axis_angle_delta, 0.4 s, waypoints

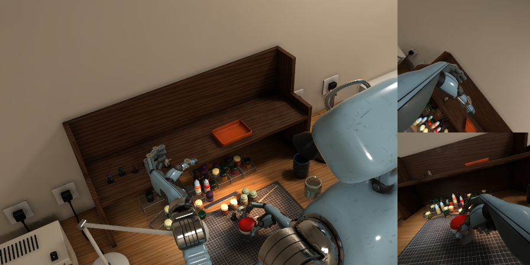R 448 28 77, 20 77 -61, 98 -19 8, 56, tips 16 52 129, 26 125 128, 6 124 128, -10 64 58, -22 63 51. L 484 231 477, 51 -86 0, -86 -51 0, 90, tips 16 -36 127, 25 -142 127, 6 -143 127, -11 -143 123, -28 -146 106. Camera -303 479 1234, 71 -29 -64, -45 -89 -10

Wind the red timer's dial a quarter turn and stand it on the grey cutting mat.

right position: -0.2 -0.1 -2.9; rotation: 0.02 -0.02 -1.00 5.7; gripper: 4.1; thumb: 0.0 1.6 -0.1; index: -0.2 -1.5 -0.2; middle: 0.0 -1.4 -0.2; ring: 0.0 0.0 0.0; little: 0.1 0.0 0.0
left position: 0.0 0.0 0.0; gripper: 9.1; thumb: 0.0 0.0 0.0; index: 0.0 0.0 0.0; middle: 0.0 0.0 0.0; ring: 0.0 0.1 0.0; little: 0.0 0.0 0.0
